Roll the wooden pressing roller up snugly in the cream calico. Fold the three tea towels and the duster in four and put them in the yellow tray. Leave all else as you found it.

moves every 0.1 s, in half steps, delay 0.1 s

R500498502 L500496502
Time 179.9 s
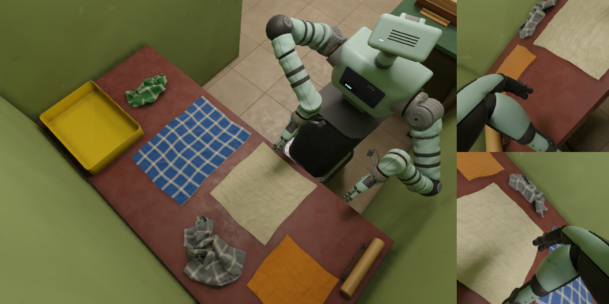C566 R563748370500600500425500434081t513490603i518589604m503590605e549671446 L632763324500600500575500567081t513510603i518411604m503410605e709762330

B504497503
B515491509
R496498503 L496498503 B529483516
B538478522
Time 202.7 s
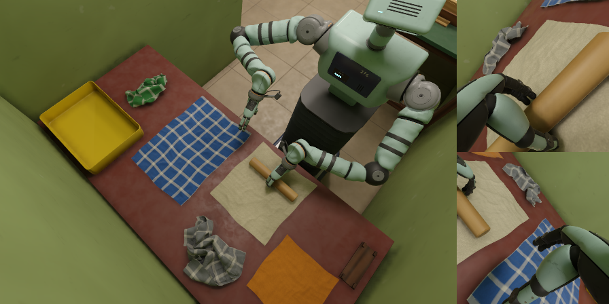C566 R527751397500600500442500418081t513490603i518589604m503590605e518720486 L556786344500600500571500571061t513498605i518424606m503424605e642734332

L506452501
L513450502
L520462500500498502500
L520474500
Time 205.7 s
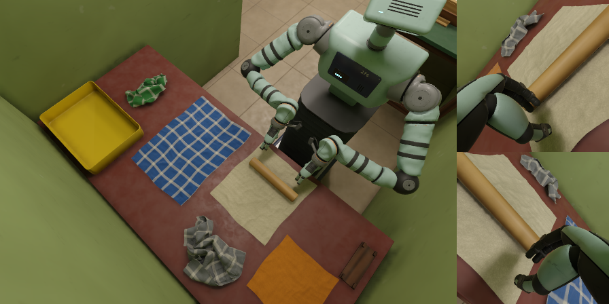C566 R552779379501600501432501426021t513525603i518556605m504561605e532744461 L586778343500600500568499573029t513482604i518440606m503440605e668734324

R511538492502502498500t499493501i500504501m500500501 L523538502
R507528495 L517532503502500498500e514504502
R506518497502500498500t500494501 L513522502
L506508501
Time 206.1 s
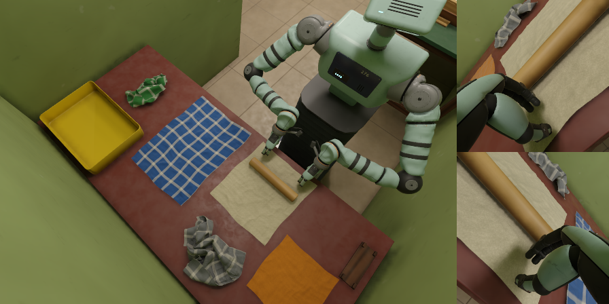C566 R554786378502600503432504427029t512519604i518560605m504561606e534747460 L590786343502600502568497573030t513482604i518440606m503439605e672736325

R502500502
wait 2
R500496502
hold
L500498502
L499498504
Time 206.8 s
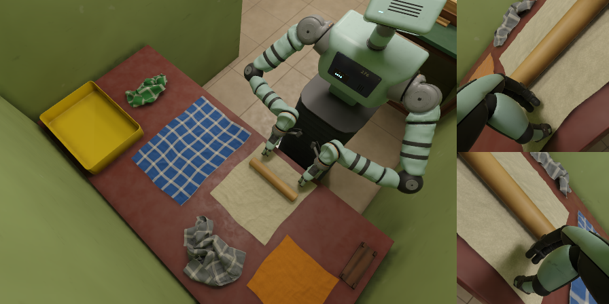C566 R554786378503600503432504427030t513518604i518560606m504561606e534747460 L590786343502600502568497573030t513482604i518440606m503439605e672736325

hold
hold
hold
R500500500496500503500 L500500500
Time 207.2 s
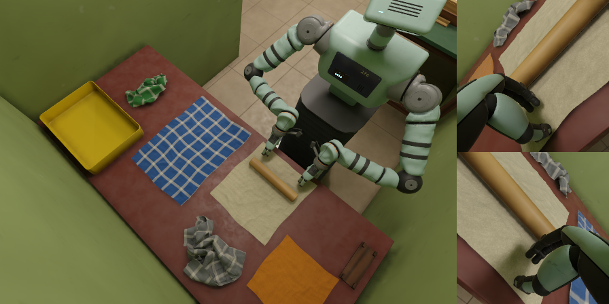C566 R554786378503600503432504427030t513518604i518560606m504561606e534747460 L590786343502600502568497573030t513482604i518440606m503439605e672736325

R500504500495500505500 L500504498498500502500
R498508500495500505500 L500508498495500505500
R498510500493500505500 L500508498495500507500
R498508500495500505500 L498506498497502505500
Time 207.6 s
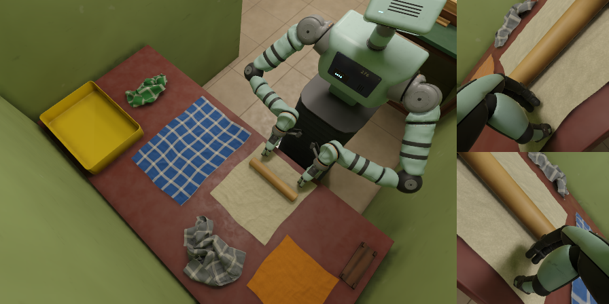C566 R553788377499600499432499427030t513518604i518560606m504561606e535747461 L590788343500600500568500573030t513482604i518440606m503439605e672737326

R498506500497500505500 L498506498496500503500
R500502500496500503500
L500498502498500502500
hold
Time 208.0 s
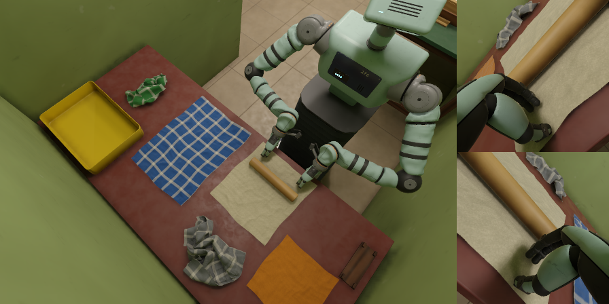C566 R553790377497600496432495427030t513518604i518560606m504561606e535748462 L589789342498600498568503573030t513482604i518440606m503439605e673738326

L502498502
hold
R500500500
R500502500 L500500502
hold
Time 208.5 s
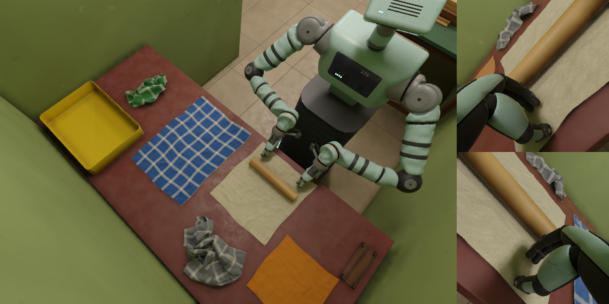C566 R553790377497600496432495427030t513518604i518560606m504561606e535748462 L589790342497600498569504573030t513482604i518440606m503439605e673738326

R502502502
R502502502 L502500502
R500502502
R500502502 L500500500
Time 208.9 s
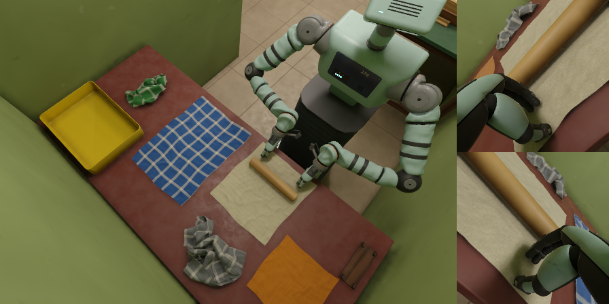C566 R553791377497600496432495427030t513518604i518560606m504561606e535748462 L589790342497600498569504573030t513482604i518440606m503439605e673738327

L500502500
L500502502
L500502502
hold
R500502500
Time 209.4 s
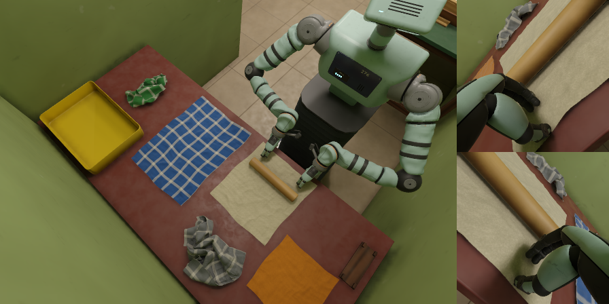C566 R553791377497600496432495427030t513518604i518560606m504561606e535748462 L589791342498600498569503573029t512481604i518440606m503439605e673738327

Lt501501501
Rt500499501 L500502500500500500500
Rt500502501i500496500m500497500 Lt501498501i500504500m500503500
Rt500504501i500494500m500494500 L500502500t501495500i500506500m500505500
R498504498t500505500i500494500 L500502498t501494500i500506500m500505500
R495502497t500507500i500494500m500494500 L497502496t501493500i500506500m500505500
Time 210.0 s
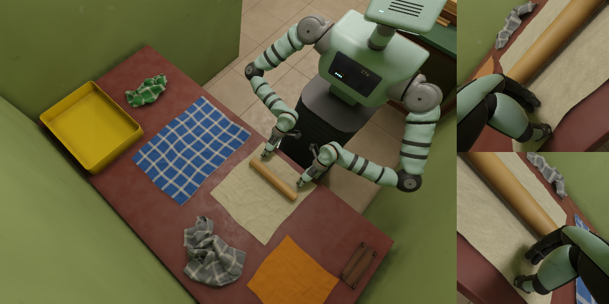C566 R553791377497600496432496427026t513519605i518557606m504558606e535748462 L589791342498600498569503573026t512481605i518443606m503442605e673738327

R495502497t500507500i500494500m500494500 L495502495i500506500m500505500
R495502497t500506500i500494500m500494500 Lt500494500i500506500m500505500
R495502497t500506500i500494500m500494500 L497500496t500494500i500507500m500505500
Rt500507500i500494500m500494500 L497500496t500494500i500507500m500505500
